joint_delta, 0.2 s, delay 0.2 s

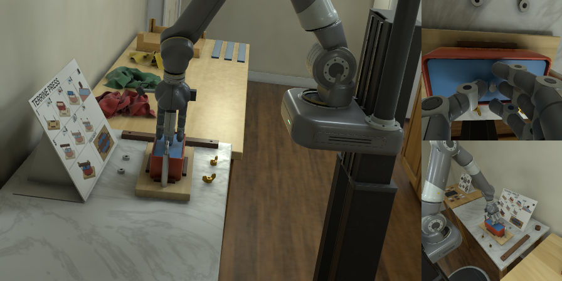R joints -1 24 1 126 -26 36 100, 481 -25 966, -1 -15 -99, -4 -99 15, 15, tips 0 -19 176, 30 8 176, 0 20 179, -30 7 176. Torso joints 839. Base. Camera 500 1676 1654, -7 -92 -38, -99 4 11

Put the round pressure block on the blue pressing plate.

R551443496469533575433550t500472500i500531501m500524499r500532501 B500500500
